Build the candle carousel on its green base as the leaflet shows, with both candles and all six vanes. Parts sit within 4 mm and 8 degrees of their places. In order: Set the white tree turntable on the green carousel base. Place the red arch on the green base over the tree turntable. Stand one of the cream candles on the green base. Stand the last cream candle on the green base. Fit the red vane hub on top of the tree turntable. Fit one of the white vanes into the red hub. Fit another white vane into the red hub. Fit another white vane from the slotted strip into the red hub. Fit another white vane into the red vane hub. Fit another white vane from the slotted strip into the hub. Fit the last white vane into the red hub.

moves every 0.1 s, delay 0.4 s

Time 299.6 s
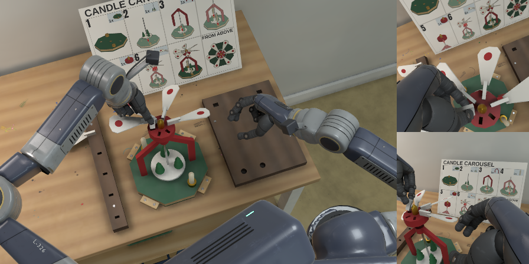C564 R520759379433574489469486594029t515525624i524569625m506569625r490540566l479539559e631739321 L468763386543584467533451419000t516461624i516443626m506456567r490459559l479459554e408710317

L501502498
L500501499
L500501500
L500501500
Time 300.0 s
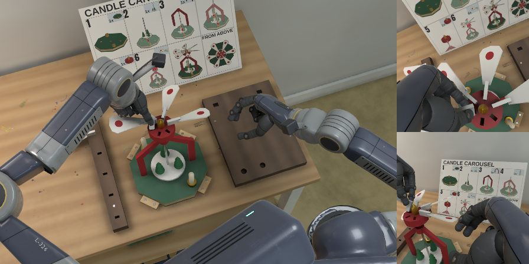C564 R520759379433574489469486594029t515525624i524569625m506569625r490540566l479539559e631739321 L468764386537587468537455419000t516461624i516443626m506457567r490459559l479459554e409709318

L500501500502500500500
L499500497508500498500
L498499493514500496500e481499479
L497500491518501496500
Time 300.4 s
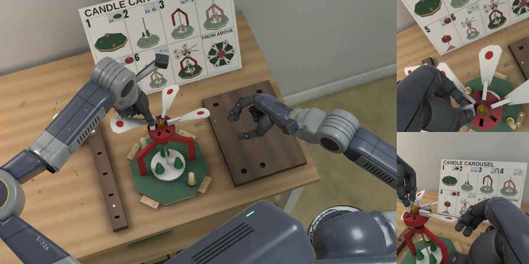C564 R520759379433574489469486594029t515525624i524569625m506569625r490540566l479539559e630739321 L468765387536588468537455419000t516461624i516443626m506457567r490459559l479459554e410709319

L497500491518500496500
L499500491517499496500
L500501492515499497500
L500503493513498498500
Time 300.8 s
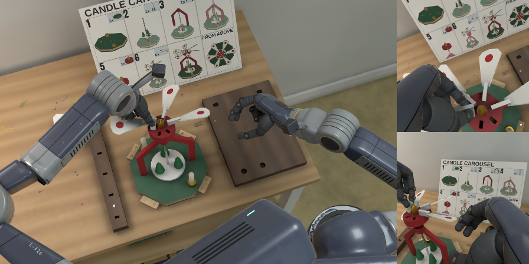C564 R520759379433573489469486594029t515525624i524569625m506569625r490540566l479539559e630739321 L468765386539590481536466413000t516461624i516443626m506457567r490459559l479459554e406709314

L499503494511498499500
L499501495506499499500e496501493
L500500497e500497498
Le501499501
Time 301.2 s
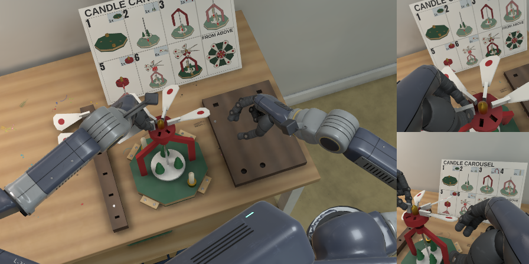C564 R520759379433574489469486594029t515525624i524569625m506569625r490540566l479539559e630739321 L468766384544590503535486407000t516461624i516443626m506457567r490459559l479459554e398710304

hold
hold
hold
hold
